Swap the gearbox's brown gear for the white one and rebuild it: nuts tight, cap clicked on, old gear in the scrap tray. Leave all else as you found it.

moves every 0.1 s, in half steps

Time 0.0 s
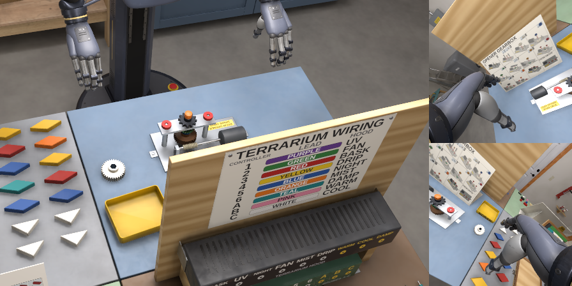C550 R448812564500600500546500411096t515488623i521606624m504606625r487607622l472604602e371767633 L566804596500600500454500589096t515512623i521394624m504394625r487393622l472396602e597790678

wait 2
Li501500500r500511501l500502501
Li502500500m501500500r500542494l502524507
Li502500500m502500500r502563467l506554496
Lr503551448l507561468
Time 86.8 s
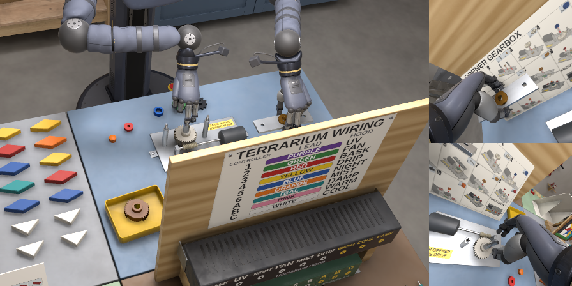C550 R518852571500600500511500401036t515523624i523574626m506573625r490540565l479539559e434808591 L584832555501600498461502592039t515481624i524428626m506427625r490457556l478458551e579801658

R484448519500494500500i500501500r500500501
R465474537500490500500t500499500
R448496560500488500500
R439520575502486500500e440508503
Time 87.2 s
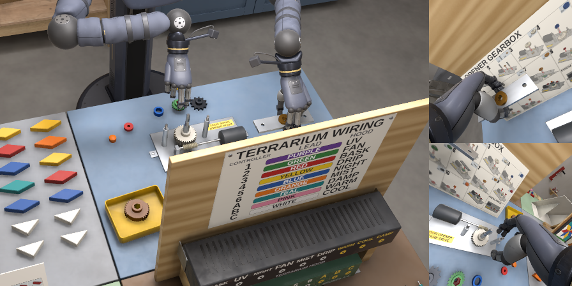C550 R511845579500600499517499401041t515519625i524575626m506575626r490540566l479539559e427805591 L584832555501600498461502592039t514481624i523428626m507427625r490457556l478458551e579801658

R439542575502484500500
R444562568500484500500
R453578557500484500500
R462586543502484500500
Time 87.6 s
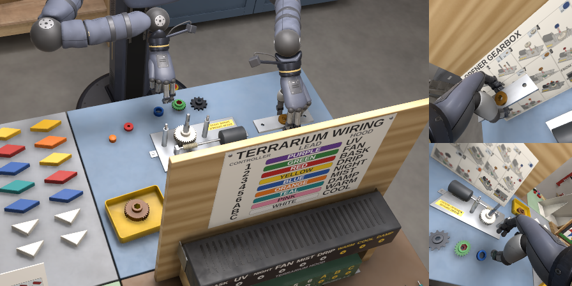C550 R498860595501600499530499405041t515519625i523575626m506575626r490540566l479539559e414812593 L584832555501600498461502592039t514481624i523428626m507427625r490457556l478458551e579800658

R475590529502486500500e467540511
R486580519502488500500e479532510
R494562511500490500500
R497540503500494500500
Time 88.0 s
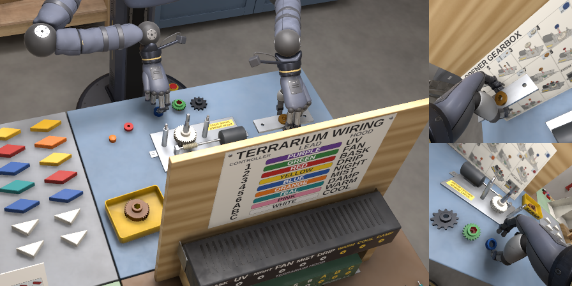C550 R495874598500600500538500407041t515519625i523575626m506575626r490540566l479539559e409819595 L584832555501600498461502592039t514481624i523428626m507427625r490457556l478458551e579800658

hold
hold
R500498500
Lt502480496
R500508500
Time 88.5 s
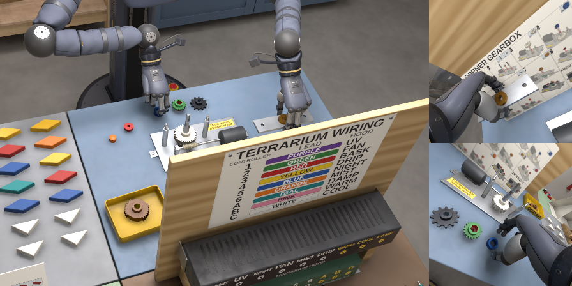C550 R495876598500600500539500408041t515519625i523575626m506575626r490540566l479539559e408820595 L584832555501600498461502592039t514481624i523428626m507427625r490457556l478458551e579800658

R500524500
R500532500
R500530500
R500522502
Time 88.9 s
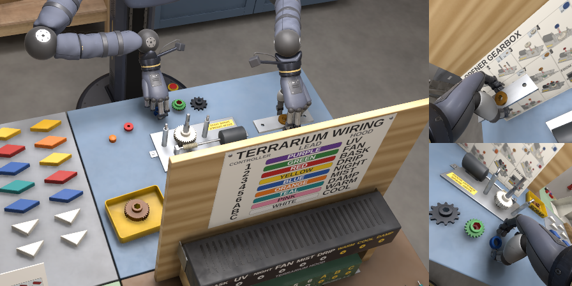C550 R495882598500600500538500408041t515519625i523575626m506575626r490540566l479539559e409823596 L584832555501600498461502592039t515481624i523427626m507427625r490457556l478458551e579800658

hold
hold
hold
Rt500506500i500494500m500495500
hold
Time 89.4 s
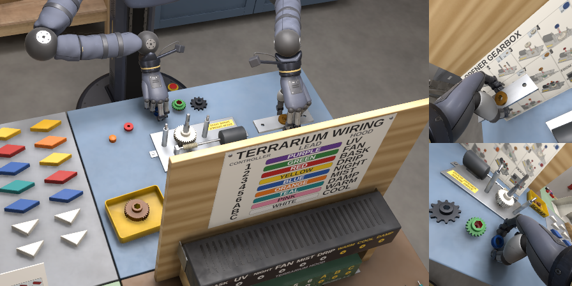C550 R495884598500600500538500408039t515520625i523574626m506574626r490540566l479539559e409824596 L584832555501600498461502592039t515481624i523427626m507427625r490457556l478458551e579800658

Rt500506500i500494500m500494500
Rt500505500i500494500m500494500
Rt500505500i500494500m500494500
R500500500t500502500i500496500m500494500
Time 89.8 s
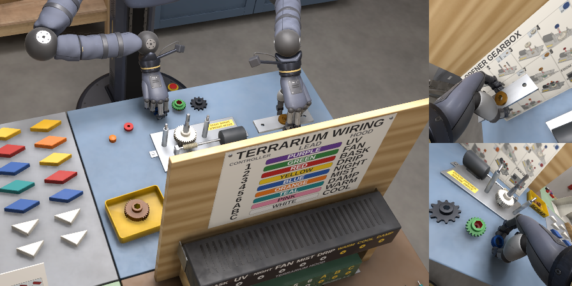C550 R495884598500600500538500408026t515525625i524567626m506566626r490540566l479539559e409824596 L584832555501600498461502592039t515481624i523427626m507427625r490457556l478458551e579800658

Rt500503499i500497499m500499499
Rt500508498i500496499m500498499r500500499l500500499
Rt501513497i499495498m500497498r500500497l501500497
Rm500496498
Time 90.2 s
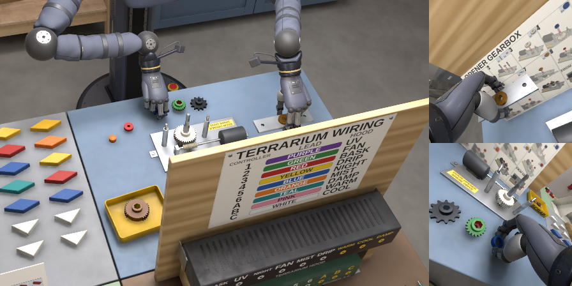C550 R495884598500600500538500408025t515526624i524566626m506566626r490540565l479539558e409824596 L584832555501600498461502592039t515481624i523427626m507427625r490457556l478458551e579800658

R500494500i499493498m500495498r500500497
R500482500r500500497l501500498
R500458498l500500498e501474494
R503430495r500500497l500500498e504462493 Lt503480496i500510498
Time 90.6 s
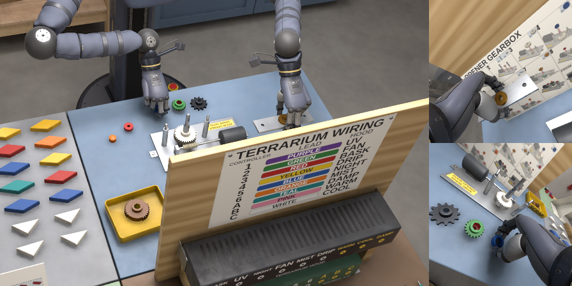C550 R495879598500600500538500408024t515527625i524566626m506565625r490540561l479539555e409822595 L584832555501600498461502592039t515481624i523427626m507427625r490457556l478458551e579800658

R511412488r500500497l500500498e506454491
R519406478e514450491
R528410465r500501498l500501498e521450490
R539416455
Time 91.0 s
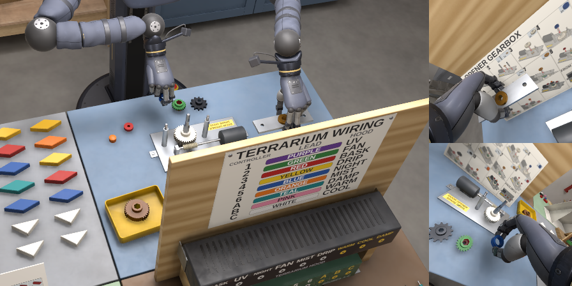C550 R498862594500600500538500408024t515527625i524566626m506565625r490540558l479539553e411811593 L584832555501600498461502592039t516481624i524428626m507427625r490457556l478458551e579800658

R547426447
R553438438r499501499l500501499
R555456434
R555474434
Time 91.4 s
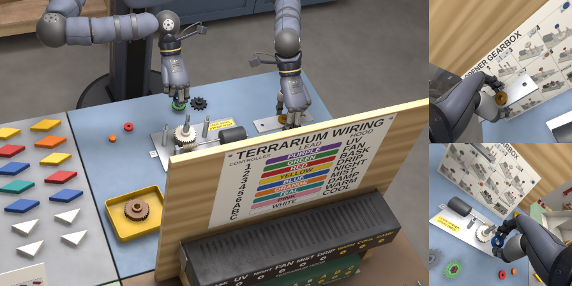C550 R509847582500600501538501408024t515527625i524566626m506565625r490541557l478541552e420806591 L584832555501600498461502592039t516481624i524428626m507427625r490457556l478458551e579800658

R545496444498500500500r500501499l500501499
R529514463
R514520481
Re504502499
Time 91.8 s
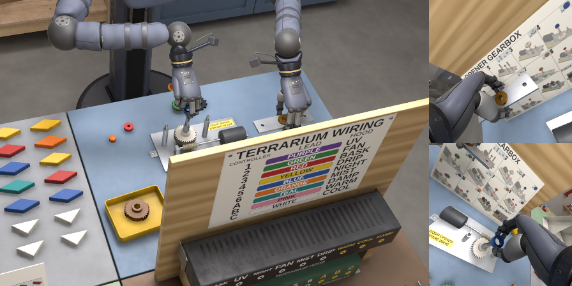C550 R517848571500600500539501408024t515527625i524566626m506565625r490542556l478542551e427807591 L584832555501600498461502592039t516481624i524428626m507427625r490457556l478458551e579800658

R500502500
hold
hold
hold
R498504502
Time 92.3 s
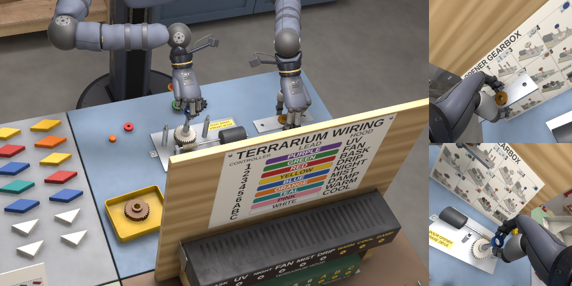C550 R518848571500600500539500408024t515527625i524566626m506565625r490542556l478542551e427806591 L584832555501600498461502592039t516481624i524428626m507427625r490457556l478458551e579800658

R497508503
R497508503t502512497r500501500
R500510502
R500528500
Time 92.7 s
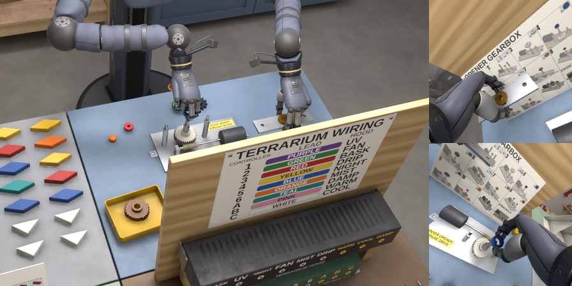C550 R517850571500600500538500408024t516527624i524566626m506565625r490543556l478542551e426807591 L584832555501600498461502592039t516481624i524428626m507427625r490457556l478458551e579800658

R500550500
R500566502e496526501
R500570502
R500562500
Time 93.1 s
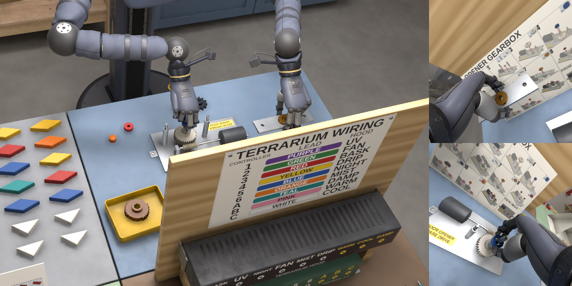C550 R517863571500600500538500408024t516527624i524566626m506565625r490543556l478542551e426813591 L584832555501600498461502592039t516481624i524428626m507427625r490457556l478458551e579800658

R500548502
R500526502
hold
hold
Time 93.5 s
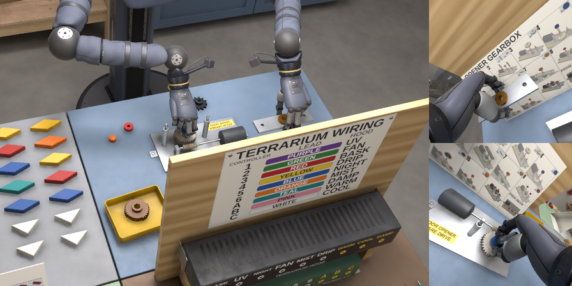C550 R517870571500600500538500408024t516527624i524566626m506565625r490543556l478542551e426817591 L584832555501600498461502592039t516481624i524428626m507427625r490457556l478458551e579800658

hold
Rt501508498i499494499m500497499
Rt500503500i500498500m500499500
Rt500499500i500501500m500501500 Lt500480495
Rt500498500i500502500m500502500
Rt500497500i500504500m500504500
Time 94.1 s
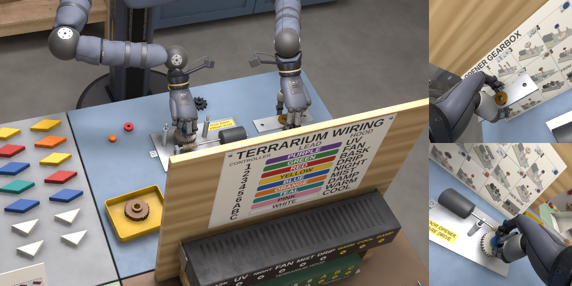C550 R517870571500600500538500408027t515525625i524567626m506567625r490543556l478542551e426817591 L584832555501600498461502592039t515481624i524428626m507427625r490457556l478458551e579800658

Rt500496500i500504500m500505500
Rt500489500i500511500m500512500r500500503l500498504
Rt500488500i500512500m500512500r500499504l500499503
Rr500497505l501498506
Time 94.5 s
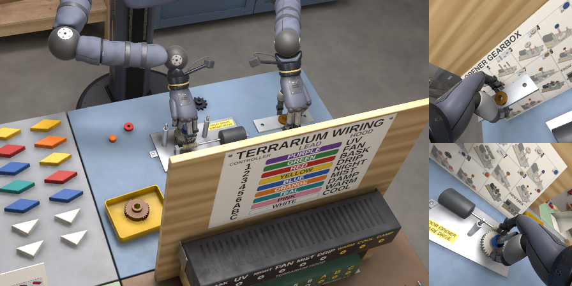C550 R517870571500600500538500408050t515514625i524580626m506579625r490542559l478540554e426817591 L584832555501600498461502592039t515481624i524428626m507427625r490457556l478458551e579800658

Rm500504500r500498505
Rt500499500r500499505l500500503 Lt502480496
Rl500500502
R500494500r500500502l500500502
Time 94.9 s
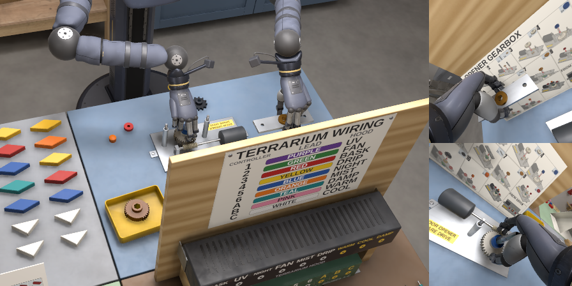C550 R517870571500600500538500408055t515512625i524582626m506581625r490540564l478540558e426817591 L584832555501600498461502592039t515481624i524428626m507427625r490457556l478458551e579800658

R500476500r500500502
R500454500r500500501
R500436502
R500428502e498462498
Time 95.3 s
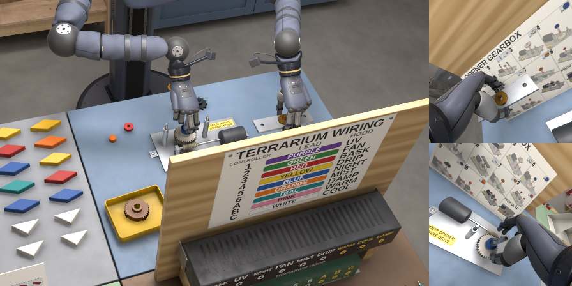C550 R517859571500600500538500408055t515512625i524582626m506582625r490540566l478539559e426813591 L584832555501600498461502592039t515481624i524428626m507427625r490457556l478458551e579800658

R500426500e500458498 Le500496500
R500430502e503464497
R497440514e500472500
R494452527e500476500
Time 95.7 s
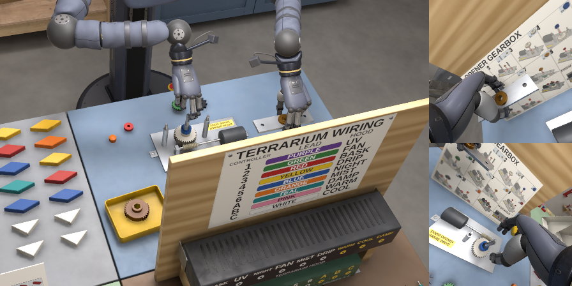C550 R517846572500600500538500408055t515512625i524582626m506582625r490540566l478539559e426805591 L584832555501600498461502592039t515481624i524428626m507427625r490457556l478458551e579800658

R488480553e494488501 Le498506498
R486504575498500500500 Lt503480496
R483532586
R483550584
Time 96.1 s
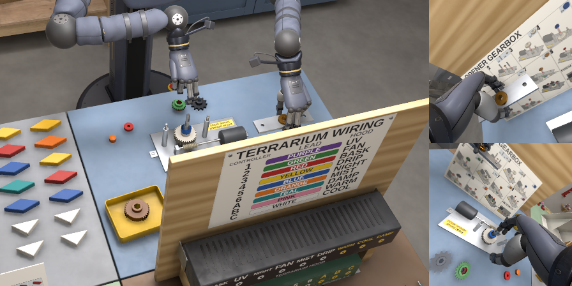C550 R514847586501600499538498408055t515512625i524582626m506582625r490540566l478539559e425805591 L584832555501600498461502592039t516481624i524428626m507427625r490457556l478458551e579800658

R485570579500498500500
R486578571e508536500
R488582555500500500500
R491582539
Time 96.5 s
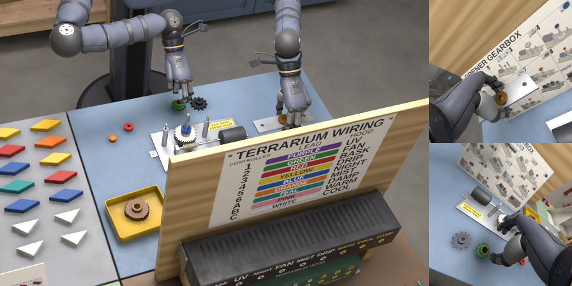C550 R511865602501600498539498408055t515512625i524582626m506582625r490540566l478539559e427813591 L584832555501600498461502592039t516481624i524428626m507427625r490457556l478458551e579801658

R495568523500500500500
R497550512
R499526506
R500508502
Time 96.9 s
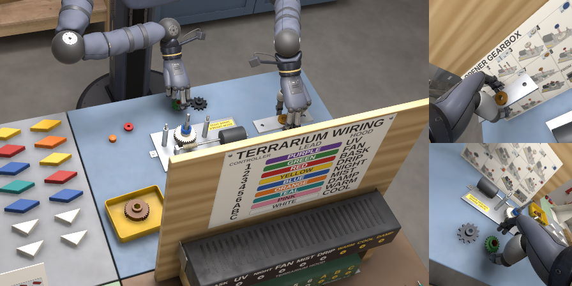C550 R511874605501600498539498408055t515512625i524582626m506582625r490540566l478539559e428820592 L584832555501600498461502592039t516481624i524428626m507427625r490457556l478458551e579801658

hold
hold
R500516500
R500532500e502510502
R500534502
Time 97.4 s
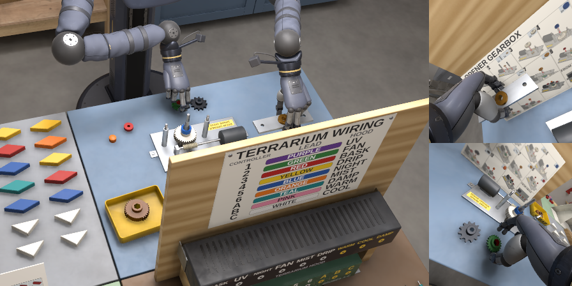C550 R511877605501600498539498408055t515512625i524582626m506582625r490540566l478539559e428822592 L584832555501600498461502592039t516481624i524428626m507427625r490457556l478458551e579801658

R500526502498500500500
hold
R500504500
hold
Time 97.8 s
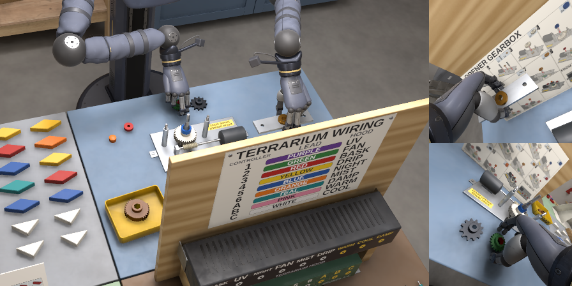C550 R511881605501600497539497408055t515512625i524582626m506582625r490540566l478539559e429824592 L584832555501600498461502592039t516481624i524428626m507427625r490457556l478458551e579800658

hold
Rt500504500i499496500m500496500
Rt500505500i499495500m500495500 Lt500480496
Rm500495500
Rt500504500i500494500m500495500
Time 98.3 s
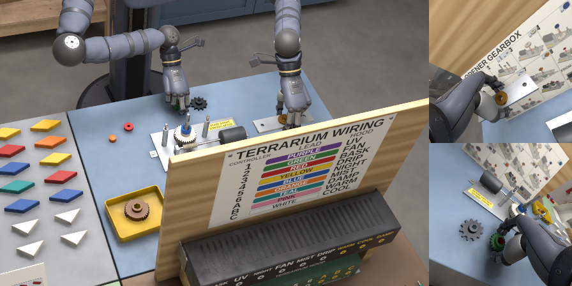C550 R511881605501600497539497408046t515516625i523578626m506577625r490540566l478539559e429824592 L584832555501600498461502592039t515481624i524428626m507427625r490457556l478458551e579800658

Rt500504500i500493500m500495500
Rt500504500i500493500m500495500
Rt500500499i500498500m500495500
Rt500503499i500497499m500499499
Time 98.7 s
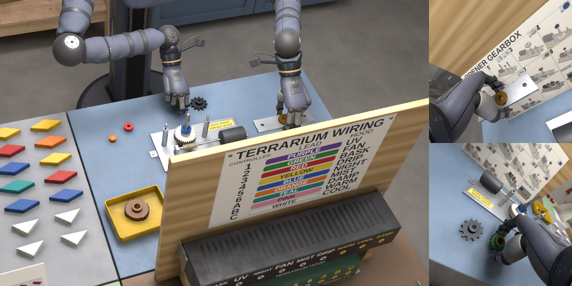C550 R511881605501600497539497408040t515517625i524572626m506572626r490540566l478539559e429824592 L584832555501600498461502592039t515481624i524428626m507427625r490457556l478458551e579800658

Rt500508499i500495499m500498499r500500499l501500499
Rt500510499r500500497l501500497
R500498502
R500488502i499495499m500497499r500500497
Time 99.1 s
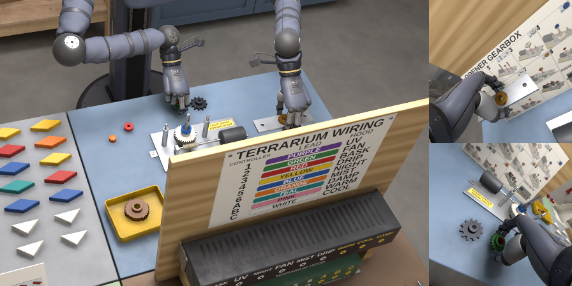C550 R511881605501600497539497408039t515518624i524572626m506572625r490540563l479539557e429824592 L584832555501600498461502592039t515481624i524428626m507427625r490457556l478458551e579800658

R500472500t501508499r500500497l500500498
R501446496500502500500l500500498
R500424490r500500497l500501498 Lt502480496
R505410479500502500500e497446493
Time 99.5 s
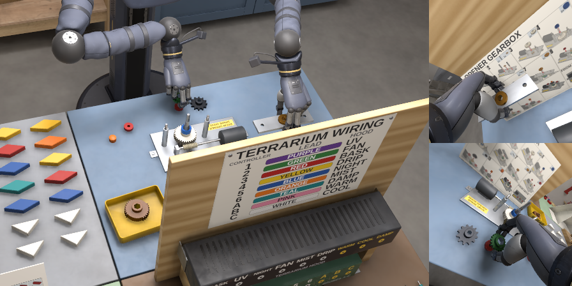C550 R511871604501600497538497408039t515518624i524572626m506572625r490540560l479540554e428819592 L584832555501600498461502592039t515481624i524428626m507427625r490457556l478458551e579800658

R507410467500504500500r500501498l500501498e499444496
R509418449500504500500e495450497
R512428435500504500500
R515440423500504500500t502508499r499501499
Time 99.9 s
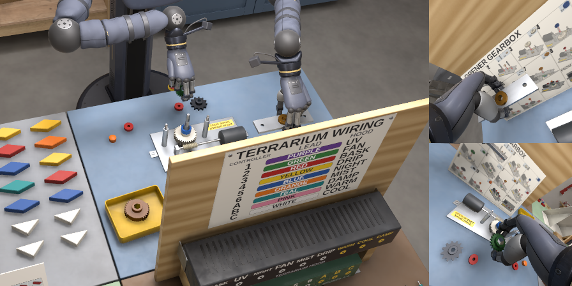C550 R513855595501600497536497407039t515518624i524572626m506572625r490541559l478541553e427808591 L584832556501600498461502592039t515481624i524428626m507427625r490457556l478458551e579801658

R517452416
R516476418500502500500
R517494424498504500500e506494499
R512514443
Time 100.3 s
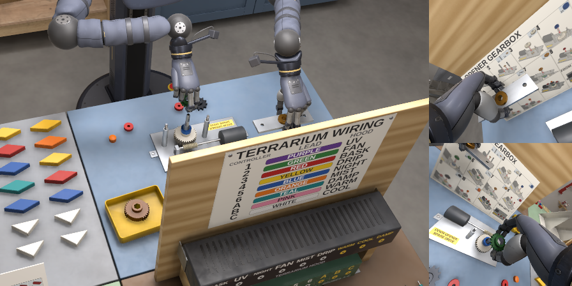C550 R517847575501600498533498406039t516518624i524572626m506572625r490541558l478541553e427805591 L584832555501600498461502592039t515481624i524428626m507427625r490457556l478458551e579801658

R505524466
R501518488
hold
R500500502 L500496502
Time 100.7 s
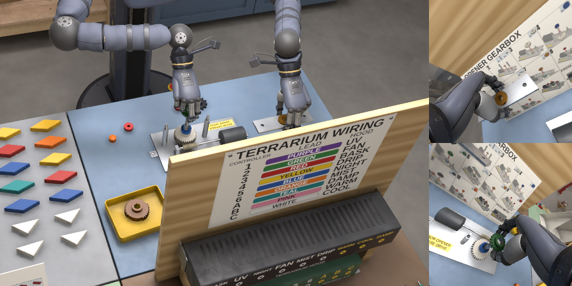C550 R517850571501600497533497406039t516518624i524572626m506572625r490541558l478541553e428807591 L584832555501600498461502592039t515481624i524428626m507427625r490457556l478458551e579800658

hold
hold
R500500500
R500502500500498500500
R500504500500490500500
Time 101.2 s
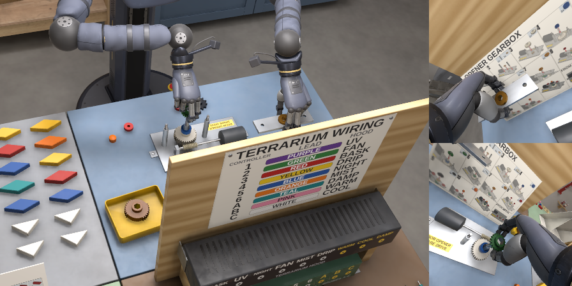C550 R518850571501600497534497406039t516518624i524572626m506572625r490541558l478541553e428807591 L584832555501600498461502592039t515481624i524428626m507427625r490457556l478458551e579800658

R498516500500488500500
R498534500
R500552500
R500562500
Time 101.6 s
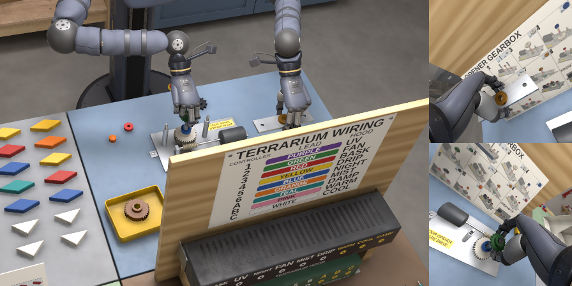C550 R517855571501600497538497408039t516518624i524572626m506572625r490541558l478541553e426811591 L584832555501600498461502592039t515481624i524428626m507427625r490457556l478458551e579800658

R500560502t500508499m500498500r500501499 Lt503480496m499509498
R500548502e498518502
R500530502
hold
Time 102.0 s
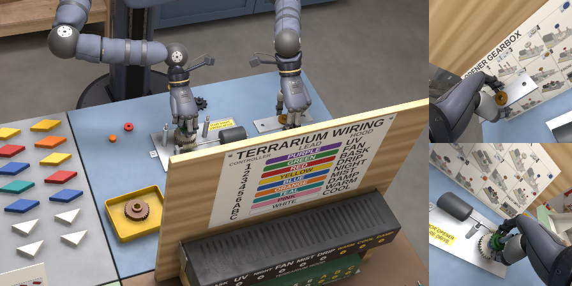C550 R517867571501600497538497408039t515518624i524572626m506572625r490542557l478541552e426815591 L584832555501600498461502592039t516481624i524427626m506427626r490457556l478458551e579800658

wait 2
Rt500506499i500496499
R500500500t500502500i500499500m500499500
Rt500499500i500501500m500501500
Rt500498500i500502500m500502500
Rt500497500i500504500m500504500 Lt500480495
